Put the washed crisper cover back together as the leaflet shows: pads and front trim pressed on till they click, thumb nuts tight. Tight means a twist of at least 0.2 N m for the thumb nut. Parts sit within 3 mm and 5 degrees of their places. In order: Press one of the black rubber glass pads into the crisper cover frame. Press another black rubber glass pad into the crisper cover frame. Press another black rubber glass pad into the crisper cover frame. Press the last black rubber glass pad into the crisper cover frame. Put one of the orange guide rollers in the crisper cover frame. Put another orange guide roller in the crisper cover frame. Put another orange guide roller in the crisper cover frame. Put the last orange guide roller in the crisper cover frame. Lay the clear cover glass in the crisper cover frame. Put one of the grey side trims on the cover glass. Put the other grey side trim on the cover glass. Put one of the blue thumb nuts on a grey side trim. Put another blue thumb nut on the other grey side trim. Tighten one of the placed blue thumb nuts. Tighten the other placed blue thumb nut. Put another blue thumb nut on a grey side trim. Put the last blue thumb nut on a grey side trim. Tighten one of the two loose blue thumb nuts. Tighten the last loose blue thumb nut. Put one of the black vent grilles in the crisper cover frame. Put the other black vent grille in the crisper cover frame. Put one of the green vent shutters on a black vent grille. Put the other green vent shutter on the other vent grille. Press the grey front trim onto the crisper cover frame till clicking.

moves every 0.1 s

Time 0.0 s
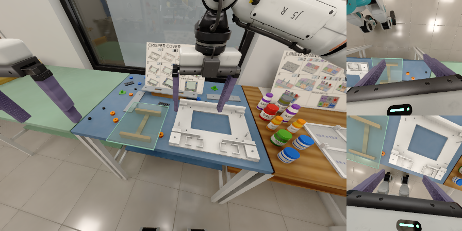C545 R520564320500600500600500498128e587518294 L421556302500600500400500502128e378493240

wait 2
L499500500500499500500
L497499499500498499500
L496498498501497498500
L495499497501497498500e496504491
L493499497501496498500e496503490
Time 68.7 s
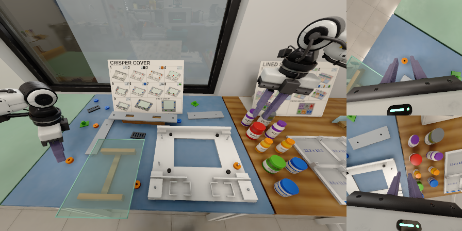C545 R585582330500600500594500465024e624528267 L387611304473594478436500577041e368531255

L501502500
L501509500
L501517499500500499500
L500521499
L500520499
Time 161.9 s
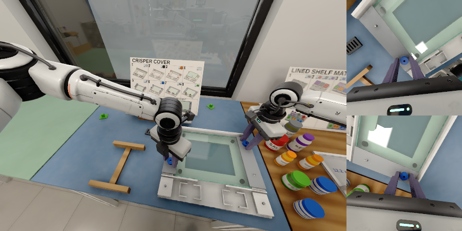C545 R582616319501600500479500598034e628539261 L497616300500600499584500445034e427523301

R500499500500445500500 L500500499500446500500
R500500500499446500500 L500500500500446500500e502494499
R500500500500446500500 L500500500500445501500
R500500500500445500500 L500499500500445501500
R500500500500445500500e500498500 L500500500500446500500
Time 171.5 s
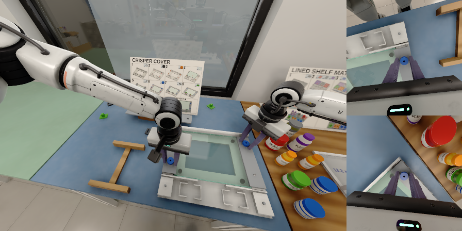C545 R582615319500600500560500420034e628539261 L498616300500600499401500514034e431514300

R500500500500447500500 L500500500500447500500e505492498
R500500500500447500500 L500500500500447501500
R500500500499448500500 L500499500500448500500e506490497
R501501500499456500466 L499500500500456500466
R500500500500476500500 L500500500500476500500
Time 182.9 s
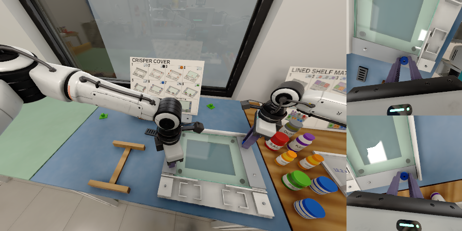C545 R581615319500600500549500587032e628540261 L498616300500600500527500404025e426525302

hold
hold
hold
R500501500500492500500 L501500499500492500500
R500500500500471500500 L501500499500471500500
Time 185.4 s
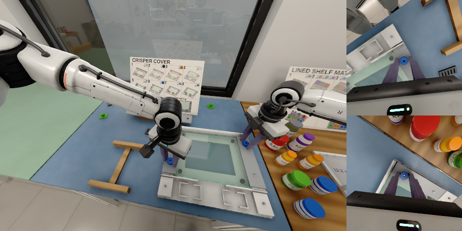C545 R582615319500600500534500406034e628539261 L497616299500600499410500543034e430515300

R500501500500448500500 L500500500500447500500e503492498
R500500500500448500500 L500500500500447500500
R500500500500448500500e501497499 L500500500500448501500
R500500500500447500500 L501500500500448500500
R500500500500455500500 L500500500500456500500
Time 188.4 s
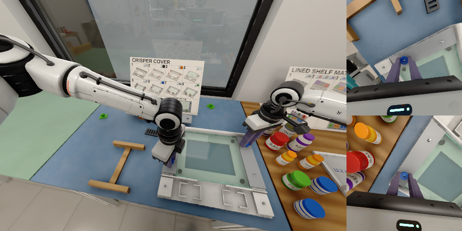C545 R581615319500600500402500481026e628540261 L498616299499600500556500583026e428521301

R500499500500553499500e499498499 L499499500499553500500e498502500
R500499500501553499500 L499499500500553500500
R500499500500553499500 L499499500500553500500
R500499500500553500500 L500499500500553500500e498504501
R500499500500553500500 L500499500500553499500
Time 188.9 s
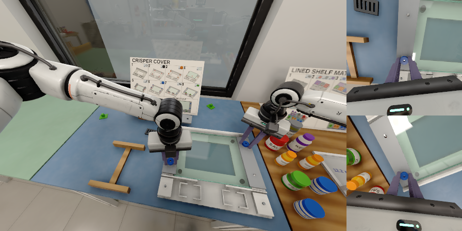C545 R581616319500600500432500573026e628540261 L498616299499600500600501497026e427524301

R500499500500553500500 L500499500499554499500e498502500
R500499500500554500500 L500499500499554499500
R500499500500554500500 L500499500500554499500
R500499500500554500500e500498501 L500499500500554499500e498502500
R500499500500555500500 L500499500500554500500
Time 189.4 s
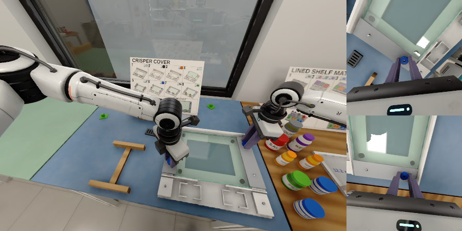C545 R581616319500600500525500597026e628540261 L498616299500600500551500414026e426526302

R500500500500546500500 L500500500500546500500
R500500500500525500500 L500500500500526500500
hold
R500500500500502500500
hold
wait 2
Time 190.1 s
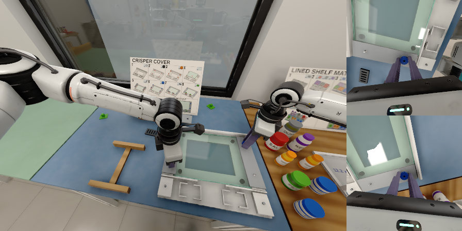C545 R581616319500600500554500584026e628540261 L498616300499600500521500402026e426527302

hold
hold
R500501500
hold
hold
R500501500500501500514 L500500500500501500514
R500501500500501500508 L500500500500501500508
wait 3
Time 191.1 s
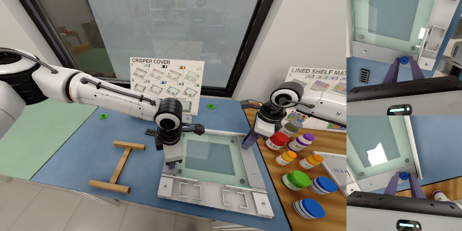C545 R581616319500600500555500583034e628541261 L498616300499600500520500402034e426527302

hold
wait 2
L500500500500477500500e500495499
L500500500500454500500
L500499500500447500500
L500499500500447500500e500497500
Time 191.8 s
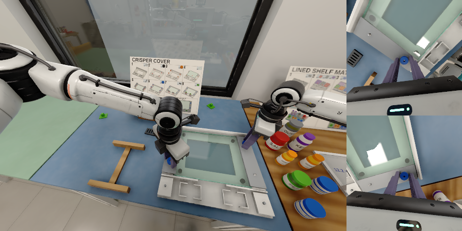C545 R581615319500600500555500583034e628540261 L497615300500600500568500427034e426525302

L500500500500446500500
L500500500500446500500e502494499
L500501500500447500500
L500500500500451501500
L500500500500469501500
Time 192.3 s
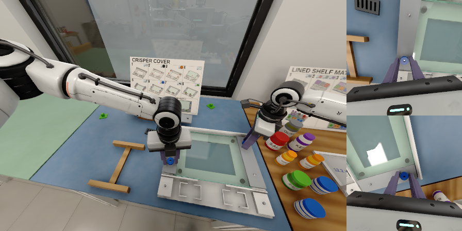C545 R581615319500600500555500583034e628540261 L497615300500600499598500518034e427523301

L500500500500489500500
L500500500
L500500500500500500466
hold
hold
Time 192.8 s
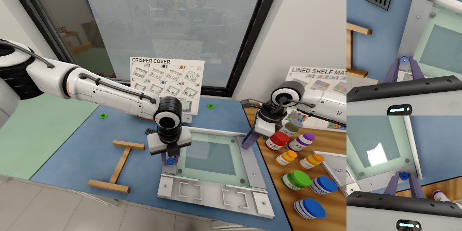C545 R581615319500600500555500583034e628540261 L497615300500600499596501527032e427523301

hold
hold
hold
L500500500500504500500
L500500500500522500500
L500500500500542500500e500499500
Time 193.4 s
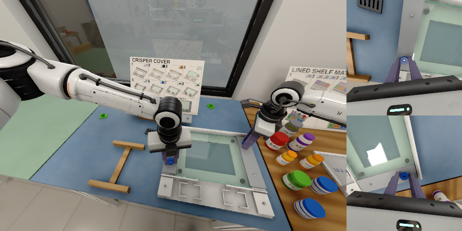C545 R581615319500600500555500583034e628540261 L498615300500600499600500505026e427524301

L500500500500551500500
L500500499500552500500
L500500499500553500500e498504501
L500500500500553500500
L500500501500553500500e500501500
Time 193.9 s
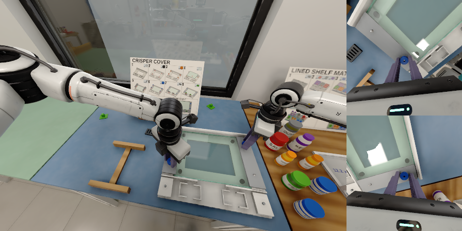C545 R581616319500600500555500583034e628540261 L498616300499600500560500420027e426526302

L500500500499549499500
L500500500499531500500
L500500500500512500500
hold
hold
L500500500500501500514
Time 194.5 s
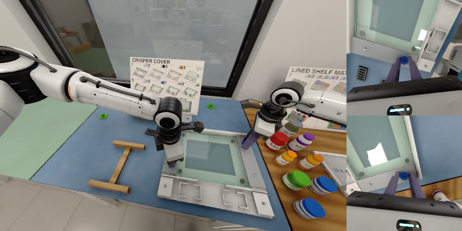C545 R581616319500600500555500583034e628540261 L498616300500600499528499404026e426526302

L500500500500501500508
hold
hold
hold
hold
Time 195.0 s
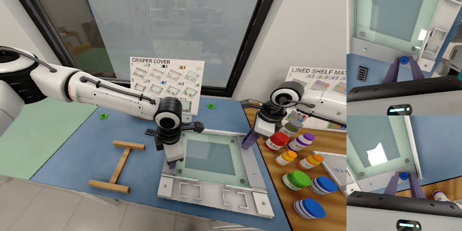C545 R581616319500600500555500583034e628540261 L498616300500600499527499404034e426526302

hold
hold
R500491501500499500500 L498488501500499500500
R498482502500497500500 L494476502500498499500
R489477506500491500500 L482472508501492498500
R481477511500483499500 L468476514501486497500e459486485
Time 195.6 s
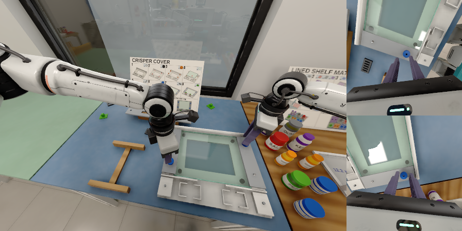C545 R578608321500600501546499589034e627539263 L492606302502600501535500406034e420522300

R474480516500477499500 L457486519502482495500e449491479
R470484517499473500500 L452495521503480495500
R472486516500474500500 L451499522503479495500
R477488514500478500500 L450500522503479496500
R484491511500485500500 L450500521504479497500
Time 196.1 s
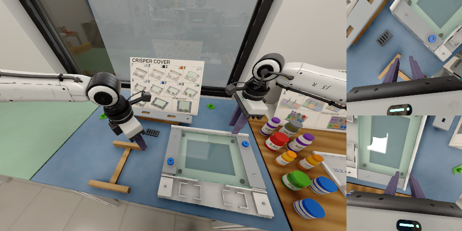C545 R565600330501600500503500600034e618536276 L465604314510599508568499427034e391523285

R489495507500491500500e492494508 L450500521505479497500e463505465
R495498503500496500500 L451500522505479497500e469505466
L451499522505479497500e473509467
L450499522505479498500e476510468
L450500522505479498500e481509471
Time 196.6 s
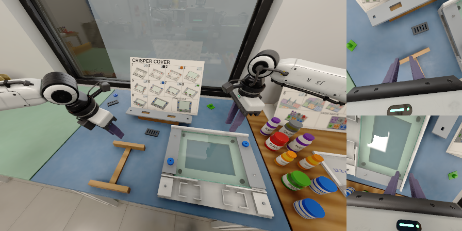C545 R563599331501600500497500600034e615534278 L438604326510597522591500460034e374527266

L450500522506479499500e485508474
L450499522506479499500e487507475
L450499522506479500500e491506481
L450499522506479500500e493505484
L451500521507479500500
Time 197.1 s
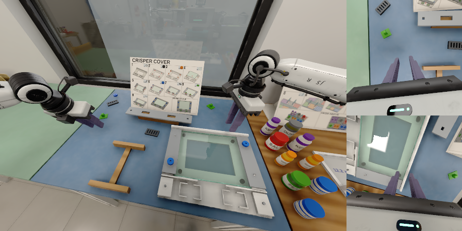C545 R563599331501600500498500600034e615534278 L410603338501594535600500499034e367531253

L450500521507479501500
L450499522506479502500
L450499522506479502500
L451500522506479503500
L451499522506479503500
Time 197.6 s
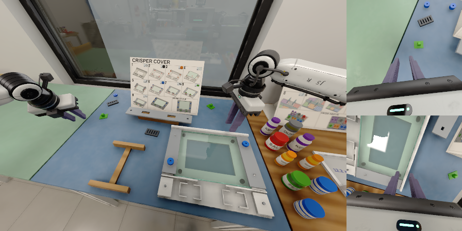C545 R563599331501600500498500600034e615534278 L382603350482589542592500539034e367533252

L451499522506479503500e505496512
L450499522506479504500
L452499521505480505500
L456500519504481504500
L467499515504486503500
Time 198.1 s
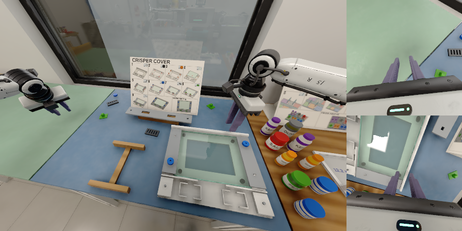C545 R563599331501600500498500600034e615534278 L356603361461584539571501570034e371532261

L479499511503491503500
L491499505
L498499502
hold
hold
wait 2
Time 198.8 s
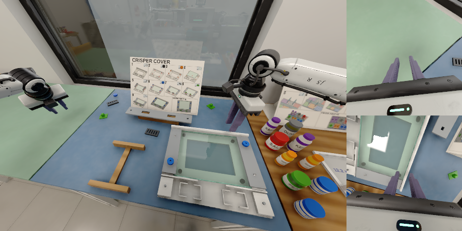C545 R563599331501600500498500600034e615534278 L353602363457582538568501574034e372532264

B502500496
B507500482
L501501501 B514500465
B519499450
R502501500 L502500502 B523499441
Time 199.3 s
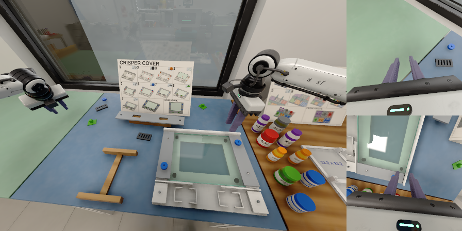C545 R563599331501600500498500600034e616534278 L353603363458582539568500574034e372532264

B523499440
B521499446
R499500500 B517499457
B511499473
L499500499
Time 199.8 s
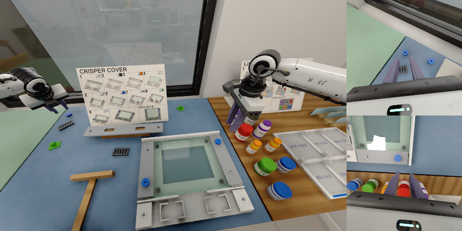C546 R563599330500600500498500600034e615534277 L353602363457582538568501574034e372532264

R498499500 L498500497
hold
R500500500
hold
hold
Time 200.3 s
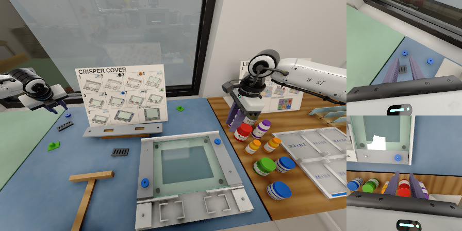C545 R562599331501600500498500600034e615534278 L353602363457582538568501574034e372532264

L499500500500499500500
hold
hold
hold
L494504505500500500508
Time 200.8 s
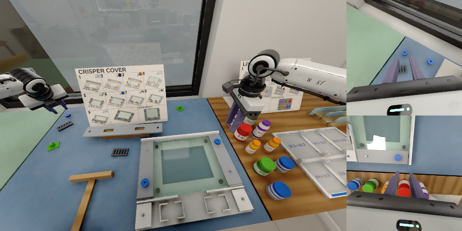C545 R563599331501600500498500600034e615534278 L353602363457582538567501574034e372532264

L487508512
L481512517
L478513520
L482511517
L488508512
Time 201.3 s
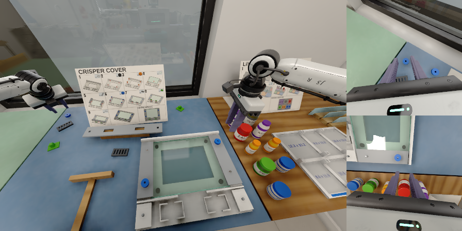C545 R563599331501600500498500600034e615534278 L343608371457582537567501574042e378535273

L493503506
hold
hold
hold
L500510501
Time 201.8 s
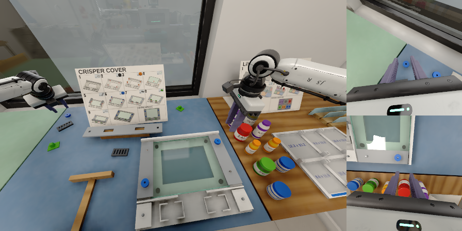C545 R563599331501600500498500600034e615534278 L341610373457582538567501574042e379536275

L501519502
L501523502
L500521501501501500500
L500517500
L500512500
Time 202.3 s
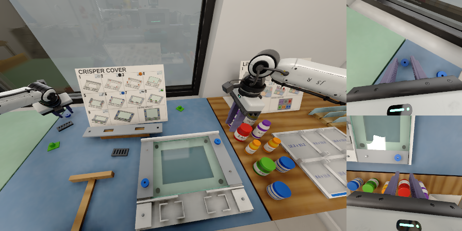C545 R563599331501600500498500600034e616534278 L342620373457582539568500574042e381541277

L501507501
hold
hold
L499499499500500500460
L499499499500500500460
L500500500500500500460
